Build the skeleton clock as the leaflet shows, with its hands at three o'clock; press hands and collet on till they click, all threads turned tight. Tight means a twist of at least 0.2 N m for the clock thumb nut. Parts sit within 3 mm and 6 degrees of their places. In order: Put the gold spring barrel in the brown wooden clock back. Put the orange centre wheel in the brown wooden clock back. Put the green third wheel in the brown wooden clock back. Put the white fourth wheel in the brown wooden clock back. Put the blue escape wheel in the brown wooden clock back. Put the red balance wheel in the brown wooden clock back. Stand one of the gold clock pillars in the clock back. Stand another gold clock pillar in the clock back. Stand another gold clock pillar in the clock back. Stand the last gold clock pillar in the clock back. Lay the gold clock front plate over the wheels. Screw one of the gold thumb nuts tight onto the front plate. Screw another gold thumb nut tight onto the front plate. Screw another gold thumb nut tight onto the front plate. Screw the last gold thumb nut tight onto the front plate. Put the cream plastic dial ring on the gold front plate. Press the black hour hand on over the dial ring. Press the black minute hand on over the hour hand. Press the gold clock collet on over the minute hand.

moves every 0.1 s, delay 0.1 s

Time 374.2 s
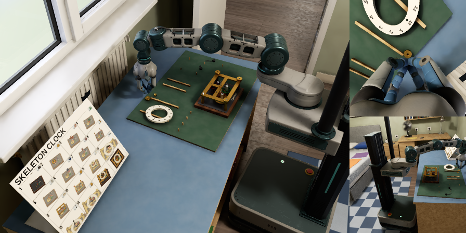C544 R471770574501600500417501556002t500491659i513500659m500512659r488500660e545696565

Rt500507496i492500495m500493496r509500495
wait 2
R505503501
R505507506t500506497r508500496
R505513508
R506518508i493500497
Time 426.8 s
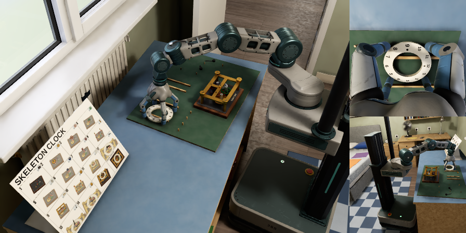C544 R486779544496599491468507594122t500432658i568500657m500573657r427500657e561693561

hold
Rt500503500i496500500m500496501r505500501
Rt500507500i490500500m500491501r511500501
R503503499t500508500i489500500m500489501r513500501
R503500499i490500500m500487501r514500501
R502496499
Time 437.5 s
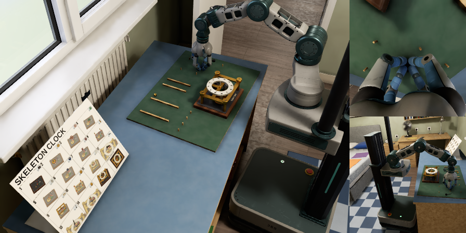C544 R538780632500600500423500564012t500484657i516500657m500515657r484500658e599681601

R502493499
R502486499
R502479498
R505472491500504500500
R509467481500509500500
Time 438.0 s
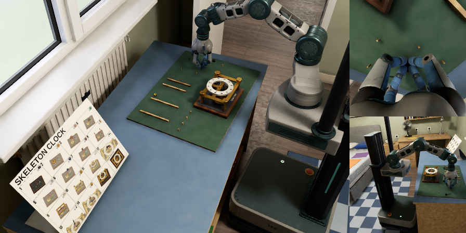C544 R538775632500600500423500564012t500484657i516500657m500515657r484500658e600677600

R513470468500511500500
R516477459500512500500e509487482
R517482455500512500500
R518482454499512500500
R518482454499512500500
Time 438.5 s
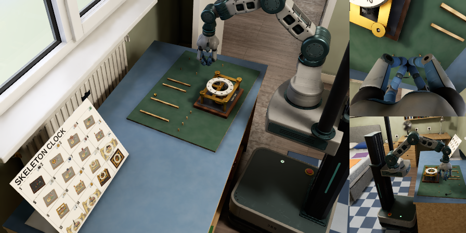C544 R544761616499600501437499578012t500484657i516500657m500515657r484500658e610665590

R518482454499512499500
R518482454499512499500
R518482454499512499500
R518482454500512500500
R517484456500511500500
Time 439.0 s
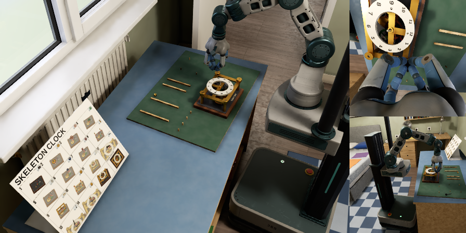C544 R553751592500600501456499590012t500484657i516500657m500515657r484500658e622655578

R514494465499509500500e501500491
R510504476499507499500e493506495
R506508487499505499500
R503507495
R501504499500500500500
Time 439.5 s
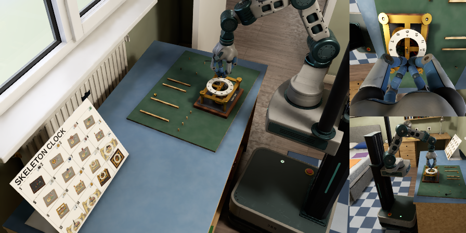C544 R559748576500600501470499595012t500484657i516500657m500515657r484500658e628652571

hold
hold
hold
R500502495
R497504490
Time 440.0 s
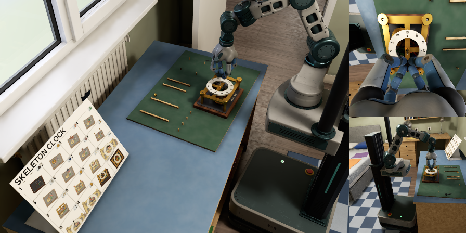C544 R559749576500600501470500595012t500484657i516500657m500515657r484500658e628652571

R496506488
R496508489
R498510493
R500512497
R502514499
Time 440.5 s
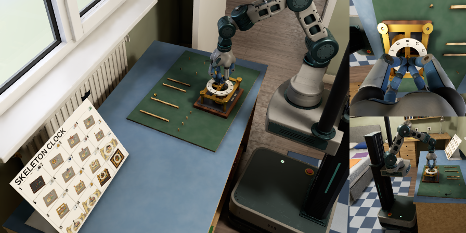C544 R557753571500600501470499595012t500484657i516500657m500515657r484500658e625653570

R501515499
R501514499
R501512499
R501507499
hold
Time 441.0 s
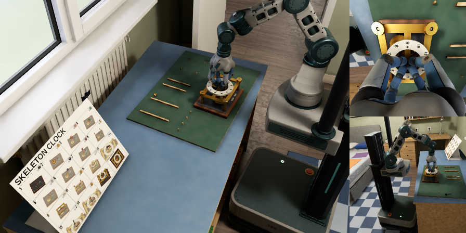C544 R557759572500600501470499595012t500484657i515500657m500515657r484500658e622655570

hold
Rt500507496i488500494m500487493r514500493
Rt500515492i476500486m500475485r525500484
Rt500522486i466500476m500466475r535500474
Rm500466475r535500474
R502503499
hold
R502503499
R502506499
R502510499
R502513499
R502516499
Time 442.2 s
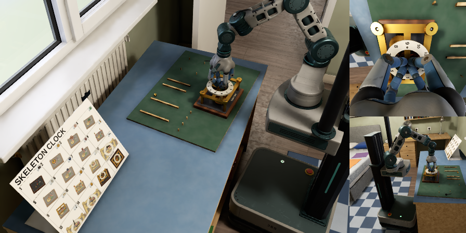C544 R556759571499600501470499595009t500486656i513500656m500514656r485500657e622655570

hold
hold
R503514499
Rt500521488m500468477
R504512499
